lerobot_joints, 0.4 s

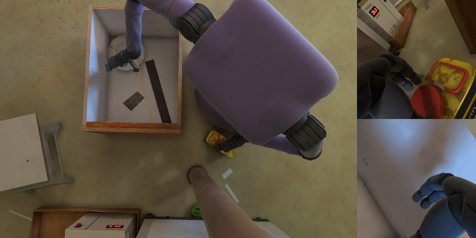R joints 34 70 -63 95 -10 -47 108, 474 -517 325, -1 -16 -99, 88 -48 7, 63, tips 17 1 106, 26 80 107, 7 80 107. L joints 12 31 -57 90 -45 -40 83, 348 163 221, 2 -1 -100, -98 17 -2, 55, tips 17 -4 106, 26 -75 106, 7 -75 106. Torso joints 10. Camera 527 0 1787, -6 -7 -100, -72 69 0
{"right_j1.pos": 33.6, "right_j2.pos": 70.1, "right_j3.pos": -63.0, "right_j4.pos": 94.7, "right_j5.pos": -9.9, "right_j6.pos": -46.8, "right_j7.pos": 108.5, "right_grip.pos": 76, "right_thumb_x.pos": 16.8, "right_thumb_y.pos": 1.0, "right_thumb_z.pos": 105.6, "right_index_x.pos": 26.3, "right_index_y.pos": 79.5, "right_index_z.pos": 106.7, "right_middle_x.pos": 7.2, "right_middle_y.pos": 79.5, "right_middle_z.pos": 106.7, "left_j1.pos": 12.2, "left_j2.pos": 30.6, "left_j3.pos": -56.9, "left_j4.pos": 90.5, "left_j5.pos": -44.5, "left_j6.pos": -40.1, "left_j7.pos": 83.4, "left_grip.pos": 67, "left_thumb_x.pos": 17.2, "left_thumb_y.pos": -4.3, "left_thumb_z.pos": 105.7, "left_index_x.pos": 26.3, "left_index_y.pos": -75.4, "left_index_z.pos": 106.5, "left_middle_x.pos": 7.2, "left_middle_y.pos": -75.4, "left_middle_z.pos": 106.5, "t1.pos": 10.1}

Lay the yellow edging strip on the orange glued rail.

{"right_j1.pos": 30.8, "right_j2.pos": 60.7, "right_j3.pos": -63.2, "right_j4.pos": 82.6, "right_j5.pos": -18.4, "right_j6.pos": -43.5, "right_j7.pos": 113.1, "right_grip.pos": 76, "right_thumb_x.pos": 16.9, "right_thumb_y.pos": 0.9, "right_thumb_z.pos": 105.7, "right_index_x.pos": 26.3, "right_index_y.pos": 79.4, "right_index_z.pos": 106.2, "right_middle_x.pos": 7.2, "right_middle_y.pos": 79.4, "right_middle_z.pos": 106.2, "left_j1.pos": 7.8, "left_j2.pos": 35.9, "left_j3.pos": -56.6, "left_j4.pos": 108.1, "left_j5.pos": -47.9, "left_j6.pos": -49.2, "left_j7.pos": 80.2, "left_grip.pos": 67, "left_thumb_x.pos": 16.8, "left_thumb_y.pos": -4.6, "left_thumb_z.pos": 105.7, "left_index_x.pos": 26.3, "left_index_y.pos": -75.0, "left_index_z.pos": 106.5, "left_middle_x.pos": 7.2, "left_middle_y.pos": -75.2, "left_middle_z.pos": 106.4, "t1.pos": 10.8}
